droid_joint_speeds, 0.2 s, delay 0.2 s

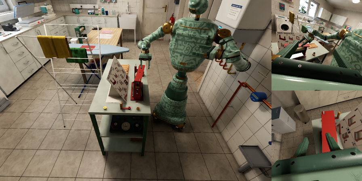R joints 17 54 -15 125 73 -75 -149, 479 -266 269, 65 35 -67, 48 -88 1, 55. L joints 58 41 -36 96 -67 86 -77, 438 102 494, -21 -98 -7, -97 20 9, 110. Torso joints 441. Base. Camera 1402 141 834, -68 -36 -64, -49 87 2

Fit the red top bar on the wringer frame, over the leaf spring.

[-0.03, 0.02, 0.03, -0.01, -0.02, 0.02, 0.01, 0.27, 0.00, 0.00, 0.00, 0.00, 0.00, 0.00, 0.00, 0.00, 0.000, 0.000, 0.000, 0.00]
